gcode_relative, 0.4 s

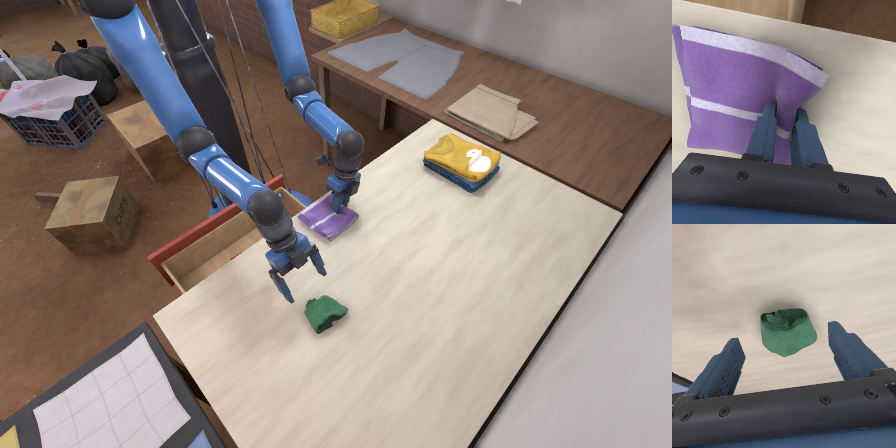R 712 -233 836, 44 0 -90, 1 100 0, 94. L 554 40 772, 0 -19 -98, 1 98 -19, 21. Base. Camera 1057 -445 1566, -46 42 -78, 70 72 -2

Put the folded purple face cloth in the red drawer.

T2 G91 G1 X-0.2 Y-5.2 Z1.8 A-0.1 B0.0 C-0.1 S7.3
